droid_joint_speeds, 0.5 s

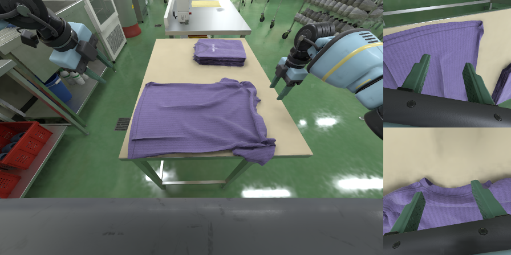R joints 109 37 -71 56 -103 97 104, 647 -371 913, 0 0 -100, -100 -4 0, 70. L joints 149 53 -114 101 -84 67 120, 585 286 1043, 39 -11 -91, 87 -26 41, 50. Torso joints 396. Base. Head 0 55. Camera 190 0 1289, 57 0 -82, 0 -100 0

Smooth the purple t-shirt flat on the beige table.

[-0.13, 0.03, 0.00, 0.21, -0.01, -0.08, 0.26, 0.22, 0.00, 0.00, 0.00, 0.00, 0.00, 0.00, 0.00, 0.55, 0.000, 0.000, 0.000, 0.000, 0.00, 0.00]
